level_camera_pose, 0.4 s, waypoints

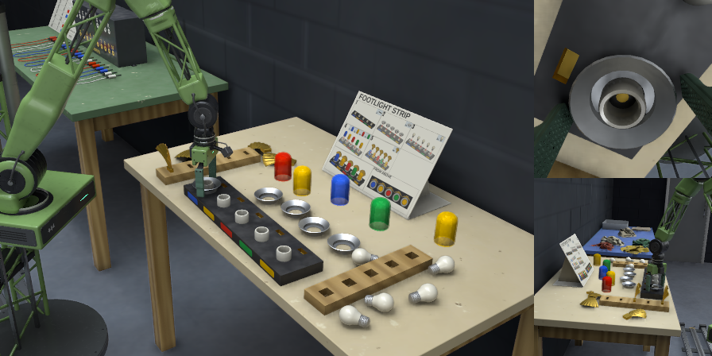R -184 909 1796, 0 100 0, -24 0 -97, 104. Base. Camera 959, 0 44 90, 100 0 0
R454727699500600500476500403104 B500500500

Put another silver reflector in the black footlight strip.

R454722699
